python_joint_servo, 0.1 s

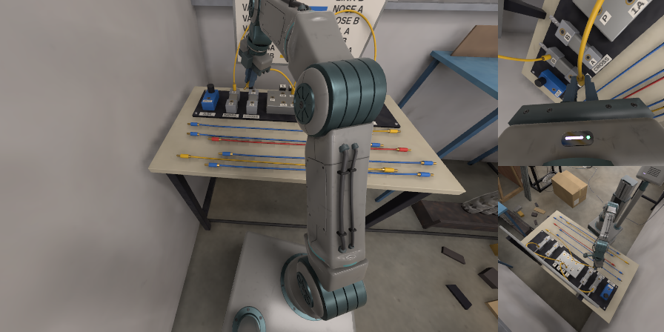R joints -29 28 -2 61 7 73 63, 607 315 154, 23 24 -94, -55 -76 -33, 13. Torso joints 251. Base. Camera -4 168 454, 59 14 -79, 24 -97 0
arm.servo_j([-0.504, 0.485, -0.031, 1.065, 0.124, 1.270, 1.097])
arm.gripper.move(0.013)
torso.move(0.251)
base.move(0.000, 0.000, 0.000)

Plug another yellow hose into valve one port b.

arm.servo_j([-0.482, 0.466, -0.040, 1.104, 0.061, 1.195, 0.965])
arm.gripper.move(0.000)
